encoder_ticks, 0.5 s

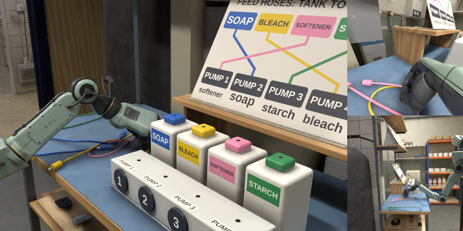R joints -52 18 107 -14 -77 59, 499 500 11, 5 53 -85, 100 -1 5, 0, tips 22 46 130, 25 62 132, 8 54 76, -13 52 67. Torso joints 546. Base. Camera 904 -453 443, -31 89 -32, 94 33 0
1459,2249,3267,1884,1174,2723,0,22,46,130,25,62,132,8,54,76,-13,52,67,546,0,0,2048

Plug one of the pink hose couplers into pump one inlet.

1475,2242,3259,1902,1194,2704,0,23,42,128,24,71,130,8,53,87,-13,49,75,546,0,0,2048
